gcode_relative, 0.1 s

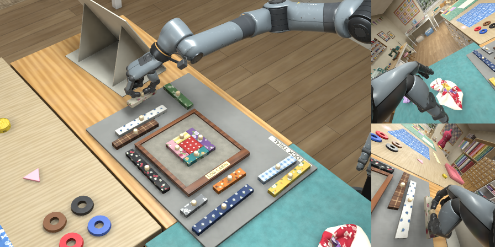R 463 -721 58, 6 -5 -100, 78 -63 7, 1, tips 17 33 107, 25 57 108, 6 44 68, -13 40 60. L 505 -30 287, 0 0 -100, -100 0 0, 96, tips 17 13 122, 29 -106 123, 6 -107 125, -18 -107 121. Camera 1352 81 1114, -58 -41 -70, -58 81 0

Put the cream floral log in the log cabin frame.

T1 G91 G1 X5.5 Y18.3 Z4.2 A0.0 B-0.1 C-0.8 S0.0
T1 M100 (middle) 0.0 0.0 -1.8
T1 M100 (ring) 0.0 1.0 -0.8
